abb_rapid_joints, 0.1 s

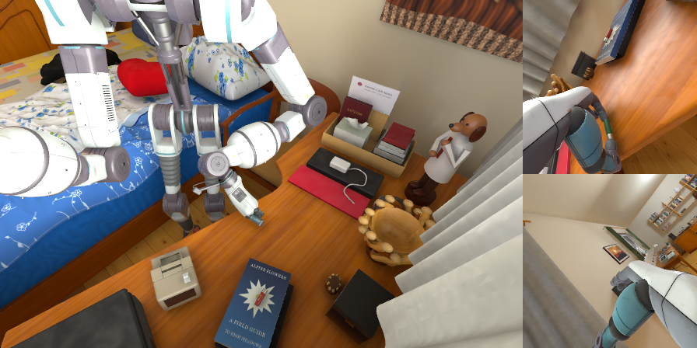R joints 33 -2 2 120 10 -44 66, 763 -148 584, 75 66 -2, 63 -71 31, 119, tips 21 -14 152, 30 130 154, 6 130 155. L joints -2 38 -42 127 -22 -111 74, 295 279 3, -24 35 -91, -78 -62 -3, 24, tips 24 -28 133, 25 -90 135, 9 -54 86. Torso joints 559. Camera 850 250 833, -67 6 -74, 3 100 5
T_ROB_R: MoveAbsJ [32.8,-2.3,2.2,120.0,10.3,-44.5,65.6], vmax, fine, tool0;
T_ROB_R: g_MoveTo 119.0;
T_ROB_R: Set_thumb [21.3,-13.6,151.9];
T_ROB_R: Set_index [29.9,129.6,153.6];
T_ROB_R: Set_middle [5.8,130.2,154.5];
T_ROB_L: MoveAbsJ [-1.6,38.2,-42.0,126.7,-22.2,-111.3,73.8], vmax, fine, tool0;
T_ROB_L: g_MoveTo 23.8;
T_ROB_L: Set_thumb [23.9,-27.7,133.0];
T_ROB_L: Set_index [24.7,-90.2,134.7];
T_ROB_L: Set_middle [8.6,-53.8,86.4];
Set_torso [559.1];

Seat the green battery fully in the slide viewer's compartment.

T_ROB_R: Set_thumb [21.2,-13.5,151.9];
T_ROB_L: g_MoveTo 9.2;
T_ROB_L: Set_thumb [25.0,-40.7,129.7];
T_ROB_L: Set_index [26.7,-76.6,130.7];
T_ROB_L: Set_middle [8.6,-53.8,82.4];
